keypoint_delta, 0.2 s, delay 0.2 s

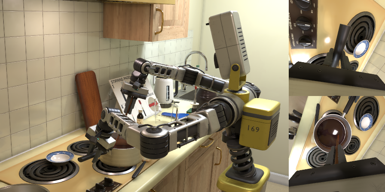R -56 440 1436, -27 96 -5, -94 -28 -19, 9. L -186 581 1247, -37 91 19, -77 -41 49, 23. Base. Camera 673, 1 25 97, 100 -4 0

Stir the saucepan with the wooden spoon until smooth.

R523496472500498483516504487 L500500500503503497494498503 B500500500
